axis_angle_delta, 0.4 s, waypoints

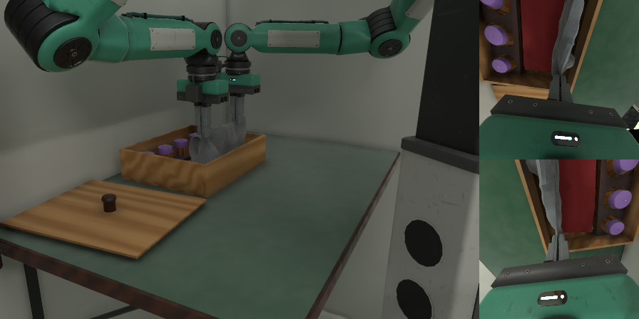R 505 82 130, 1 0 -100, 80 60 1, 2. L 408 213 131, -1 -1 -100, -81 -59 1, 2. Base. Camera -481 544 371, 86 -41 -31, -43 -90 1

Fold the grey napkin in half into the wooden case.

right position: 1.7 1.1 -1.9; rotation: 0.62 -0.76 0.20 0.2; gripper: 0.3
left position: 1.7 1.0 -1.9; rotation: 0.43 -0.90 -0.02 0.4; gripper: 0.2
base: 0.0 0.0 0.0
